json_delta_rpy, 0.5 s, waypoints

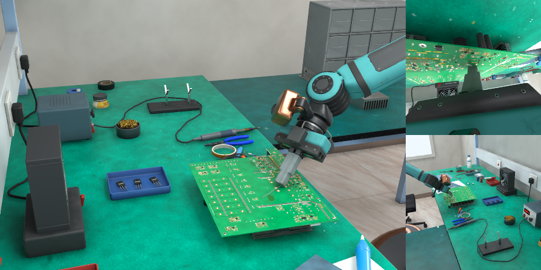R 567 -83 67, 62 34 -71, -49 87 0, 0. Camera 1001 706 582, -27 -86 -42, -96 30 1

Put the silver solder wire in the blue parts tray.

{"arm": {"position": {"x": 0.1, "y": 0.0, "z": 61.5}}}
